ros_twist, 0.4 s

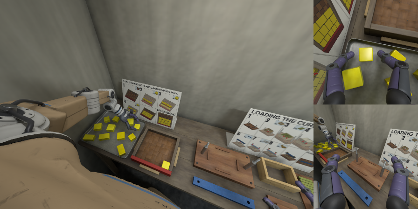R 360 -274 259, 63 77 -14, 77 -63 -1, 126, tips 0 -74 146, 0 74 147. L 402 429 49, 25 -51 -82, -90 -44 0, 58, tips 0 37 146, 0 -37 147. Base. Head 33 45. Camera 82 45 729, 59 39 -71, 55 -84 0

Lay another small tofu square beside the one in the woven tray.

right_twist: {linear: {x: 0.000, y: 0.000, z: 0.000}, angular: {x: 0.00, y: 0.00, z: 0.00}}
right_gripper: {position: 0.126}
right_thumb: {thumb_x: 0.000, thumb_y: 0.000, thumb_z: 0.000}
right_index: {index_x: 0.000, index_y: 0.000, index_z: 0.000}
left_twist: {linear: {x: 0.002, y: -0.003, z: -0.046}, angular: {x: 0.00, y: 0.00, z: 0.02}}
left_gripper: {position: 0.041}
left_thumb: {thumb_x: 0.000, thumb_y: -0.012, thumb_z: 0.000}
left_index: {index_x: 0.000, index_y: 0.011, index_z: 0.000}
cmd_vel: {linear: {x: 0.000, y: 0.000}, angular: {z: 0.000}}
head: {pan: 0.00, tilt: 0.00}
